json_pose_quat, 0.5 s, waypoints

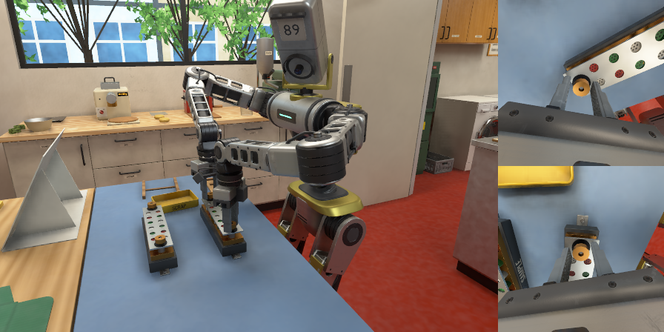R 348 -77 84, 0 0 -100, -96 -27 0, 34. L 359 147 83, 0 1 -100, -69 -72 -1, 35. Base. Camera 629 908 513, -37 -87 -31, -92 40 -1
{"right": {"position": [0.348, -0.077, 0.084], "rotation": [0.000, 0.797, -0.604, 0.001], "gripper": 0.034}, "left": {"position": [0.359, 0.147, 0.083], "rotation": [0.003, -0.928, 0.373, -0.001], "gripper": 0.035}, "base": [0.000, 0.000, 0.000]}

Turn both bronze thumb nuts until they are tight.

{"right": {"position": [0.348, -0.077, 0.085], "rotation": [0.001, 0.917, -0.399, 0.001]}, "left": {"position": [0.358, 0.147, 0.082], "rotation": [0.004, -0.993, -0.118, 0.000]}}
